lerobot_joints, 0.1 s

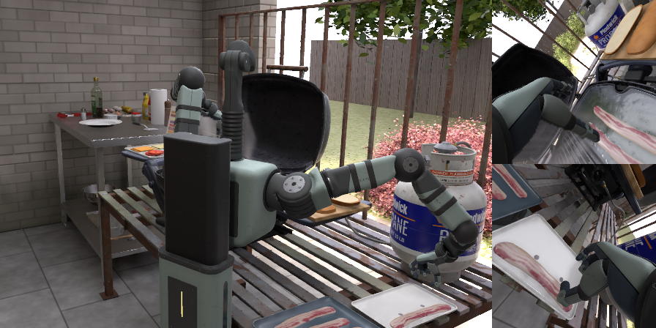R joints 129 49 -47 79 -63 -42 -87, 347 -505 113, 0 -1 -100, 45 89 -1, 31, tips 13 9 91, 13 69 92, 5 36 62, -8 34 55. L joints 166 3 -51 103 -75 -31 -28, 443 300 442, 14 -11 -98, -75 64 -18, 81, tips 13 10 103, 18 -89 104, 3 -89 105, -11 -90 102. Torso joints 584. Base. Camera -1005 -774 772, 80 55 -24, 57 -82 2
{"right_j1.pos": 128.6, "right_j2.pos": 49.2, "right_j3.pos": -46.9, "right_j4.pos": 79.2, "right_j5.pos": -63.5, "right_j6.pos": -41.9, "right_j7.pos": -86.6, "right_grip.pos": 39, "right_thumb_x.pos": 12.8, "right_thumb_y.pos": 9.2, "right_thumb_z.pos": 91.0, "right_index_x.pos": 12.8, "right_index_y.pos": 69.2, "right_index_z.pos": 91.5, "right_middle_x.pos": 5.3, "right_middle_y.pos": 36.4, "right_middle_z.pos": 62.1, "right_ring_x.pos": -8.4, "right_ring_y.pos": 33.9, "right_ring_z.pos": 55.2, "left_j1.pos": 166.2, "left_j2.pos": 2.9, "left_j3.pos": -50.9, "left_j4.pos": 102.5, "left_j5.pos": -75.2, "left_j6.pos": -30.6, "left_j7.pos": -28.3, "left_grip.pos": 100, "left_thumb_x.pos": 12.6, "left_thumb_y.pos": 10.3, "left_thumb_z.pos": 103.3, "left_index_x.pos": 17.7, "left_index_y.pos": -89.0, "left_index_z.pos": 104.3, "left_middle_x.pos": 3.3, "left_middle_y.pos": -89.5, "left_middle_z.pos": 105.3, "left_ring_x.pos": -10.5, "left_ring_y.pos": -90.1, "left_ring_z.pos": 102.1, "t1.pos": 584.0, "forward.pos": 0.0, "left.pos": 0.0, "turn_left.pos": 0.0}

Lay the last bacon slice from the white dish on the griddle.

{"right_j1.pos": 119.5, "right_j2.pos": 52.9, "right_j3.pos": -38.8, "right_j4.pos": 75.7, "right_j5.pos": -60.5, "right_j6.pos": -38.7, "right_j7.pos": -88.8, "right_grip.pos": 39, "right_thumb_x.pos": 12.5, "right_thumb_y.pos": 9.3, "right_thumb_z.pos": 91.0, "right_index_x.pos": 12.8, "right_index_y.pos": 69.3, "right_index_z.pos": 91.6, "right_middle_x.pos": 5.3, "right_middle_y.pos": 36.4, "right_middle_z.pos": 61.7, "right_ring_x.pos": -8.4, "right_ring_y.pos": 33.8, "right_ring_z.pos": 54.9, "left_j1.pos": 166.3, "left_j2.pos": 2.9, "left_j3.pos": -50.9, "left_j4.pos": 102.5, "left_j5.pos": -75.2, "left_j6.pos": -30.6, "left_j7.pos": -28.3, "left_grip.pos": 100, "left_thumb_x.pos": 12.6, "left_thumb_y.pos": 10.3, "left_thumb_z.pos": 103.3, "left_index_x.pos": 17.7, "left_index_y.pos": -89.0, "left_index_z.pos": 104.3, "left_middle_x.pos": 3.3, "left_middle_y.pos": -89.5, "left_middle_z.pos": 105.3, "left_ring_x.pos": -10.5, "left_ring_y.pos": -90.1, "left_ring_z.pos": 102.1, "t1.pos": 584.1, "forward.pos": 0.0, "left.pos": 0.0, "turn_left.pos": 0.0}
